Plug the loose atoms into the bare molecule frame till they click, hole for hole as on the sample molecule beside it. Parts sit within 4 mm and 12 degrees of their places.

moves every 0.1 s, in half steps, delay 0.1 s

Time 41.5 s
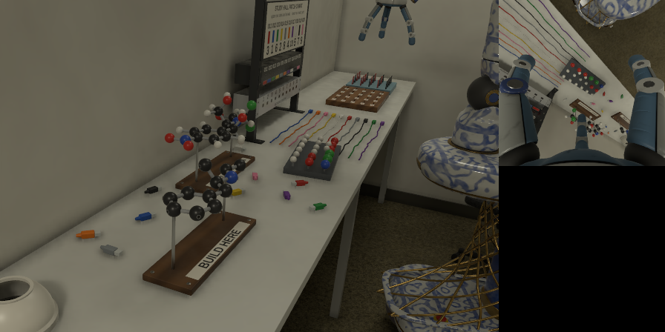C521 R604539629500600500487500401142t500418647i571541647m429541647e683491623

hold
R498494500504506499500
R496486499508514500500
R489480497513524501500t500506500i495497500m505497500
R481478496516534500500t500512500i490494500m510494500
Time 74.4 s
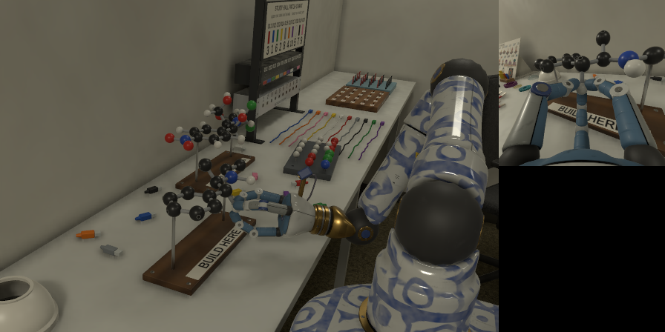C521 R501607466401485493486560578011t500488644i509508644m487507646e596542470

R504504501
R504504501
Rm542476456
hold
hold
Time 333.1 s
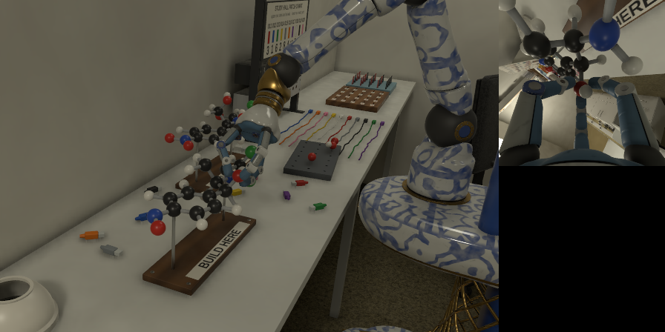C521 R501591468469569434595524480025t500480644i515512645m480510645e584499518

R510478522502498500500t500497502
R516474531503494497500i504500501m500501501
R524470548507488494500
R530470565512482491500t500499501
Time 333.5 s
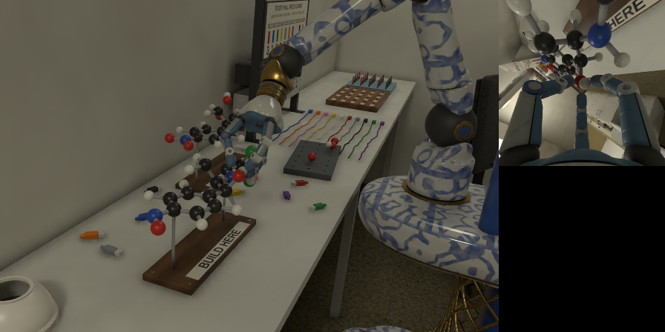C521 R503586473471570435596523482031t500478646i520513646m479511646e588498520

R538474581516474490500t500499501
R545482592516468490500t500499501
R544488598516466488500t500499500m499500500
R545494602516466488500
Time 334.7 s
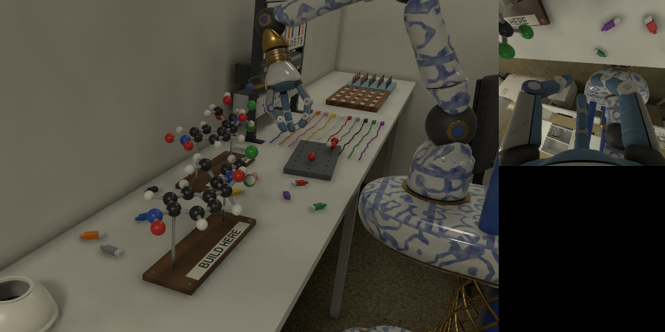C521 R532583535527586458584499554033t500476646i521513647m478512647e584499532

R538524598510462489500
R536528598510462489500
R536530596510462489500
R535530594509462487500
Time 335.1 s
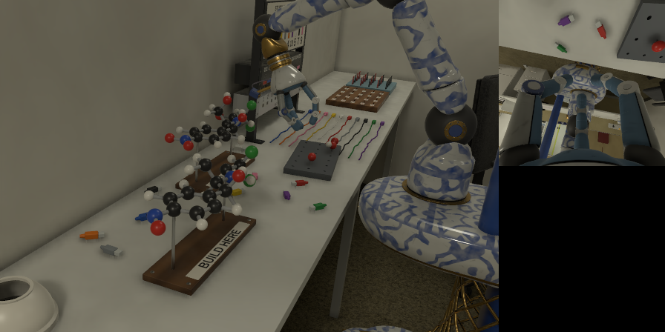C521 R541589557544586473566490574033t500476646i521513647m478512647e578503536

R537532594509464487500
R537536594509464487500
R537538592509462487500
R534540591509462487500
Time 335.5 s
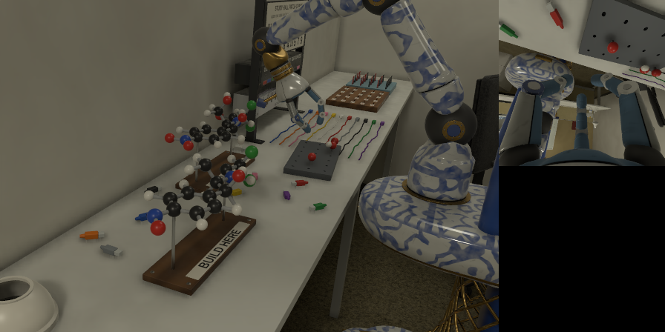C521 R549596578556583492543480588033t500476646i521513647m478512647e573507541

R536542588511464485500
R538546588511464485500
R537548584511464485500
R537548577513468485500
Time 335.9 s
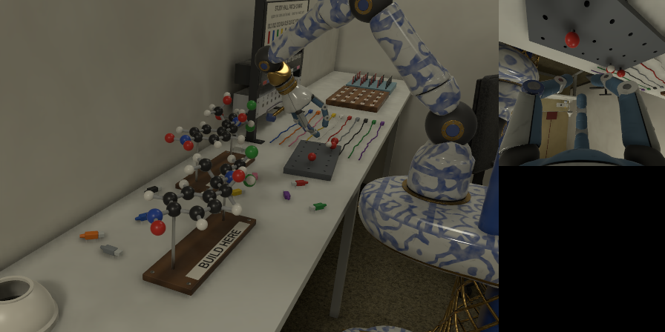C521 R558604598564576513516471594033t500476646i521513647m478512647e568512545

R536546565511472485500
R533542552509476487500
R528534539508482490500
R522528523504486493500
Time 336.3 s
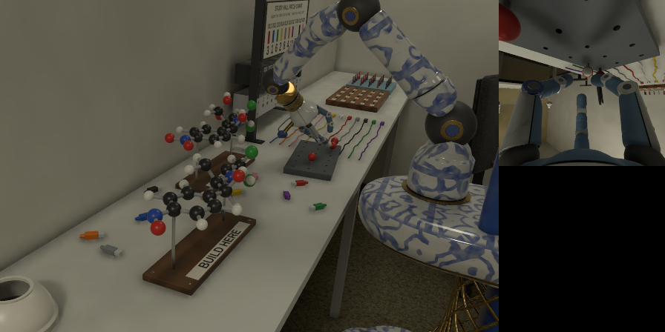C521 R566614613567567532493463593033t500476646i521513647m478512647e562518547

R513518511503492497500
R505506503
hold
hold
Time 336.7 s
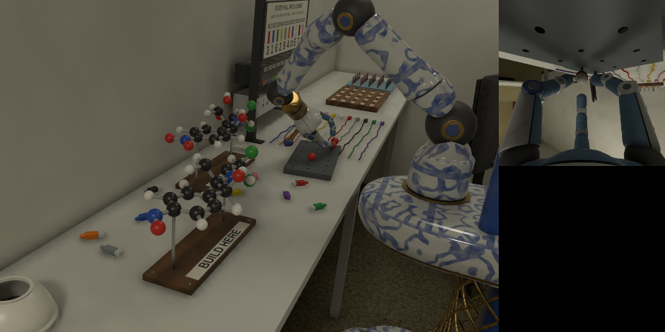C521 R569618616567564537486461591033t500476646i521513647m478512647e560520547

R505504503
R512510505
R516516508
R517516510
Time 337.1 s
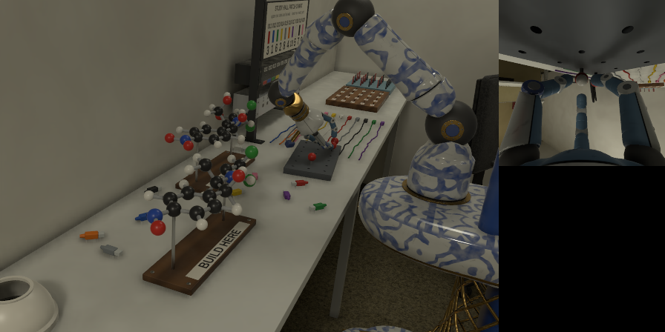C521 R570619617567564538486461591033t500476646i521513647m478512647e560520548

R514514509
R512510505
R509506504
R505504503
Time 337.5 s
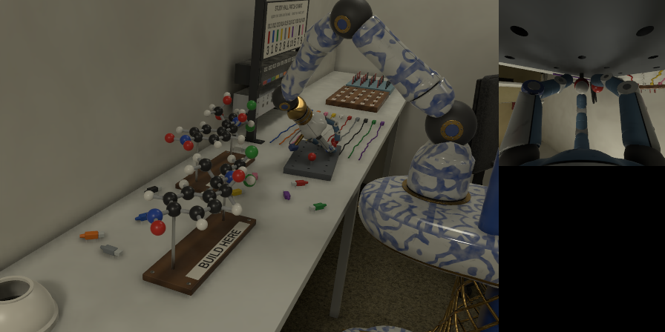C521 R574622619567564537486461591033t500476646i521513647m478512647e560522549

hold
hold
Rt500502500i498498500m503499500
Rt500504500i496497500m505498500
Rt500504500i496497500
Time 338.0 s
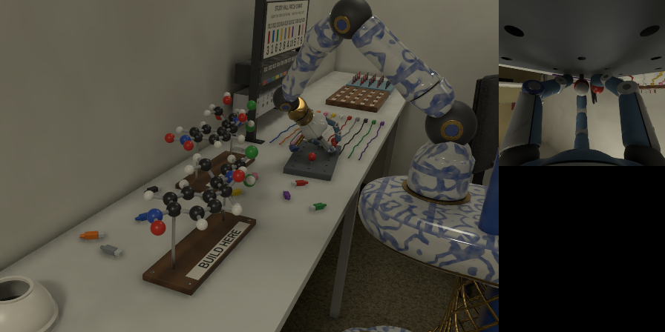C521 R574623619567564537486461591031t500477646i520512647m480512647e560522550

Rt500504500i495497500m505497500
Rt500504500i495497500m505497500
Rt500504500i495497500m505497500
Rt500502499i497498498m504498498
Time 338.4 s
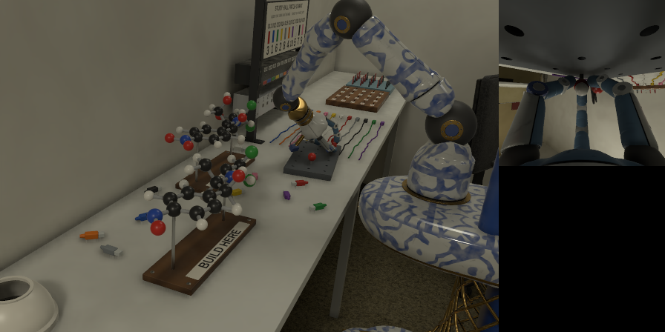C521 R574622619567564537486461591021t500481647i516509647m484509648e560522550

Rt500506497i491495495m510494494
Rt500511494i485491490m516491490
Rt500513494i483491490m517490490
Ri484491491
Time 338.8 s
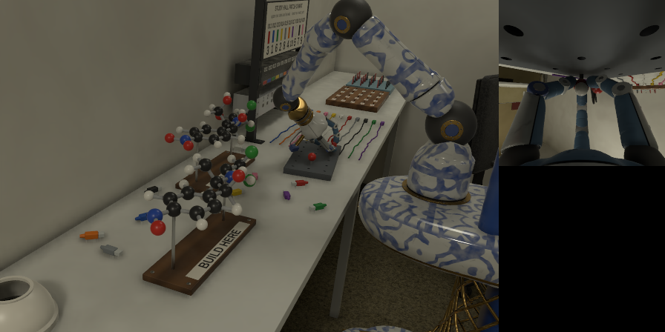C521 R574623619567564537486461591019t500482646i515508646m485509646e560522550

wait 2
R500488500
R500476498
R497466497499502502500
R494460491495508505500
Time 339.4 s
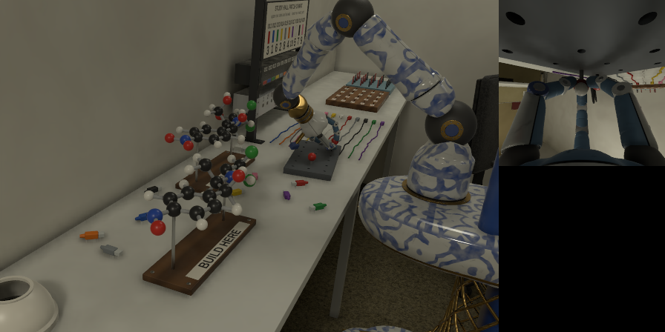C521 R574620619567564538486461591018t500482646i514508646m485509646e561520549

R486448477492516510500
R478440460491522513500
R472436445489528515500
R466438434487532515500
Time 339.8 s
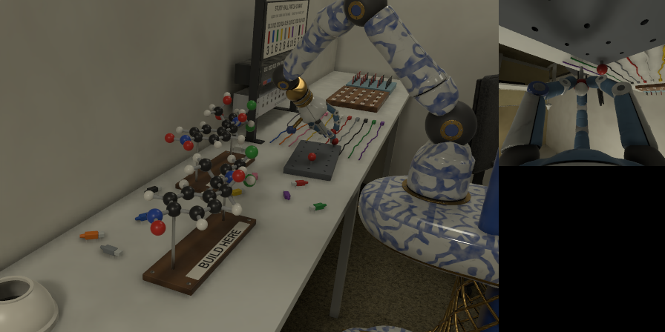C521 R571609614566570527498465594018t500482646i514508646m485509646e568513548

R464442426487534513500
R463446424489534513500
R463450423489536513500
R462454419488536511500
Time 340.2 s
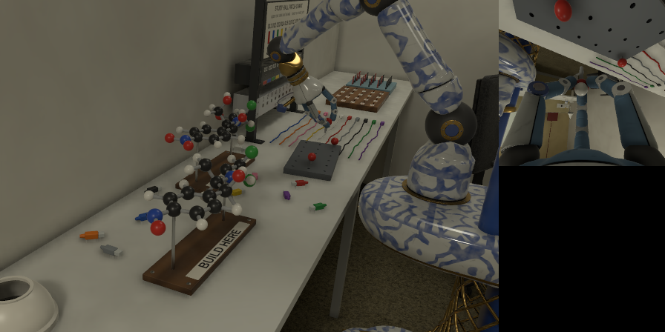C521 R563597598561579506524474593018t500482646i514508646m485509646e574507544

R460458419490536511500
R460458419490538511500
R461462417490538509500
R461464417492538508500
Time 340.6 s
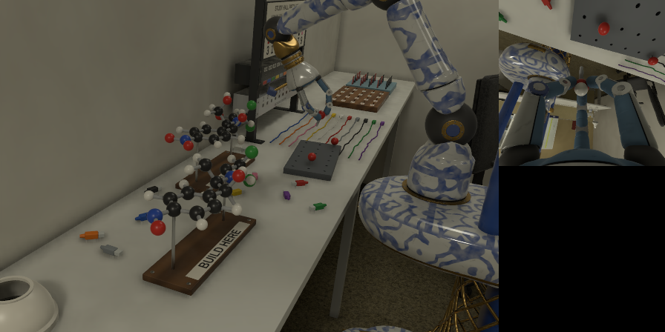C521 R554587579552584485550484585018t500482646i514508646m485509646e578504541

R461466415492538508500
R461468415489538507500
R459472415489538507500
R459474415491538506500
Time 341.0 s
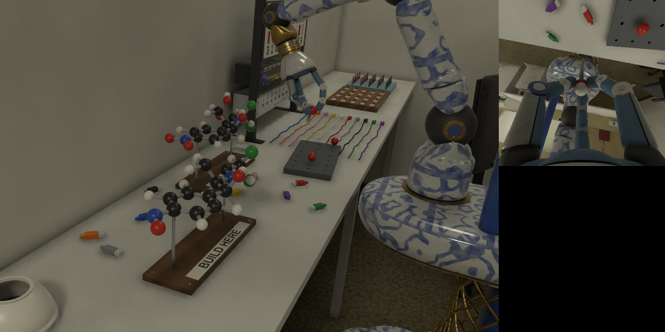C521 R545579560540585467573492568018t500482646i514508646m485509646e582501537

R459476415491538506500
R459478413489538507500
R457480414489538507500i484492492m515489491
R457482414489536507500
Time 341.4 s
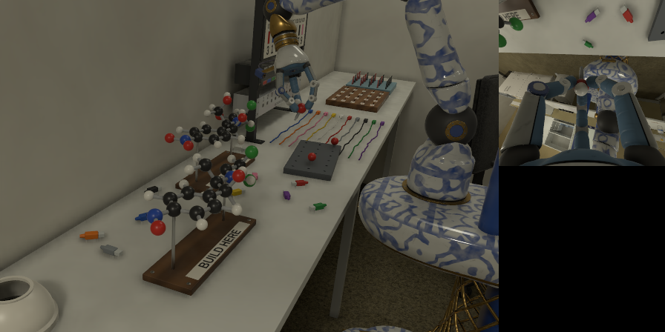C521 R535574542525584453589500546018t500482646i514508646m485509646e587498533

R457486414489536507500
R456488412489538507500
R454490412487538507500
R452494413487536507500
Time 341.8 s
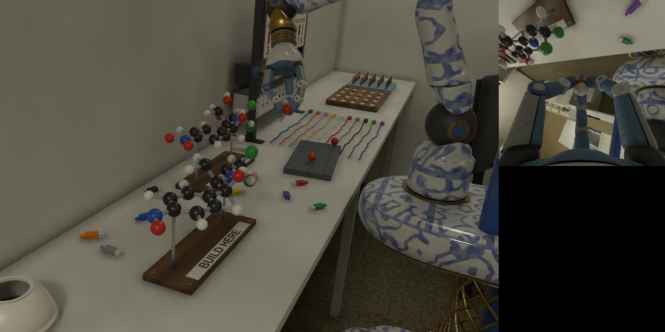C521 R525570522507581442598506521018t500482646i514508646m485508646e592496529

R452498413485536508500
R450500413486536510500
R449504416484536510500i486492491m516491490
R449510416484536510500
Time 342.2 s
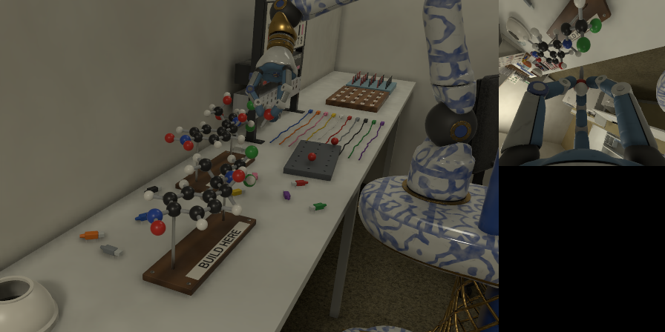C521 R514569503486575436599512494018t500482646i514508646m485508646e596494526

R448516420482534512500
R447520426482532512500
R450526438484528512500
R456530453486522512500
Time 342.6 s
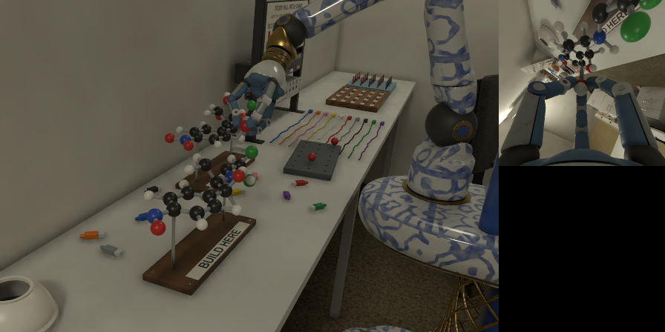C521 R501572486465565433593518468018t500482646i514508646m485508646e595495524

R467530473488516509500
R476528487491512506500
R486516495497508503500
hold
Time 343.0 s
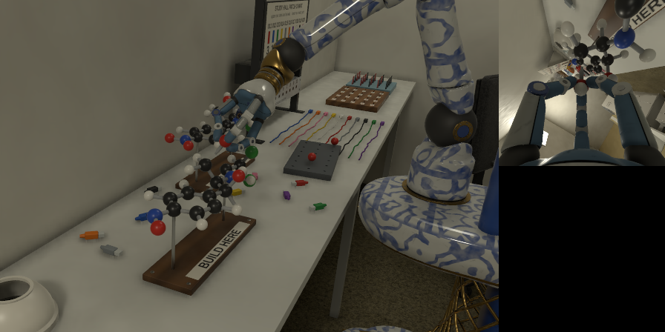C521 R493578479452556432587520455018t500482646i514508646m485508646e590497522

R500502500
hold
hold
hold
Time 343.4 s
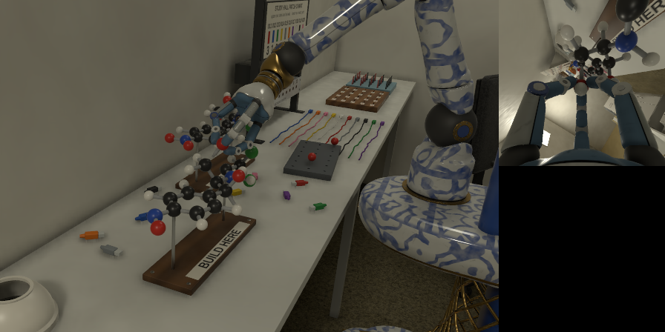C521 R493579478451556433587520454018t500482646i514508646m485508646e589497522

R498504499503500503500
R497508497506500507500
R497508497
R496504499
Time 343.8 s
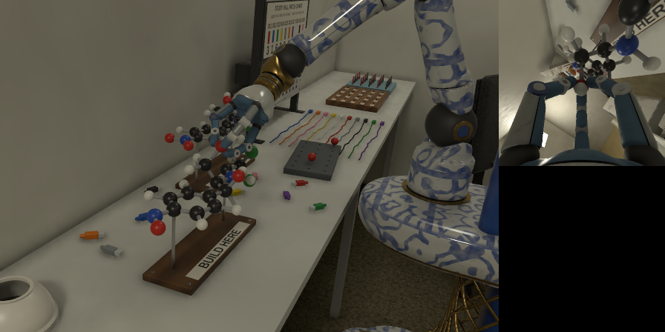C521 R492580478450556434586524455018t500482646i514508646m485508646e589497521

R494504501
R496506501
R496506501i486492493m516491492
R496506501
